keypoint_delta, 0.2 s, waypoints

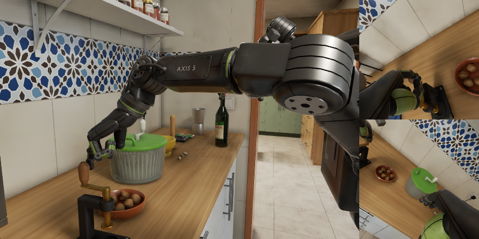R 189 68 817, 0 100 0, -94 0 33, 96, tips 15 -12 123, 21 106 124, 4 106 125, -13 107 122, -28 104 102. L -147 204 562, 7 100 0, 99 -7 -8, 0, tips 33 -78 95, 30 -106 123, 5 -40 64, -10 -38 58, -22 -37 55. Camera 1294, 0 17 99, 100 -1 0

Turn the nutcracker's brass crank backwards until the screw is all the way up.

R500500500500500500500500500 L488500463499499501498499501t500500500i499493498m500500500r500501500l500500500
